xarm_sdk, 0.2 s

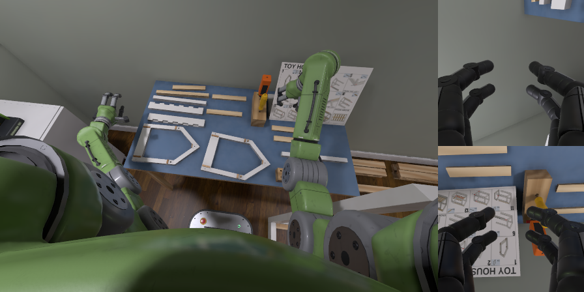R 632 -219 259, 33 0 -94, 0 100 0, 40, tips 19 -28 147, 18 28 146, -18 28 146, -18 -28 147. L 584 558 187, 93 18 -31, -34 14 -93, 45, tips 18 30 147, 18 -31 147, -18 -31 147, -18 30 147. Base. Camera 109 9 841, 43 6 -90, 13 -99 0
right.set_servo_cartesian([631.6, -219.1, 258.9, 179.9, 19.2, -179.9])
right.set_gripper_position(270)
right.move_thumb(18.6, -27.8, 146.6)
right.move_index(18.4, 28.3, 146.4)
right.move_middle(-18.4, 28.3, 146.4)
right.move_ring(-18.4, -28.3, 146.9)
left.set_servo_cartesian([584.5, 558.5, 186.7, -108.7, 11.0, -82.9])
left.set_gripper_position(304)
left.move_thumb(18.4, 30.5, 146.8)
left.move_index(18.4, -30.6, 146.8)
left.move_middle(-18.4, -30.5, 146.8)
left.move_ring(-18.4, 30.5, 146.8)
base.move(0.0, 0.0, 0.0)

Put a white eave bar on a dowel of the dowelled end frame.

right.set_servo_cartesian([622.9, -219.3, 264.5, 179.9, 19.8, -179.9])
right.set_gripper_position(269)
right.move_thumb(18.1, -27.7, 146.1)
right.move_index(18.4, 28.3, 146.7)
right.move_middle(-18.4, 28.9, 147.0)
right.move_ring(-18.4, -28.9, 146.5)
left.set_servo_cartesian([576.4, 558.4, 192.1, -108.2, 10.9, -82.8])
left.set_gripper_position(305)
left.move_thumb(18.4, 30.5, 146.2)
left.move_index(18.4, -30.4, 147.0)
left.move_middle(-18.4, -30.4, 147.0)
left.move_ring(-18.4, 30.3, 146.9)
base.move(-44.9, -1.1, 0.1)
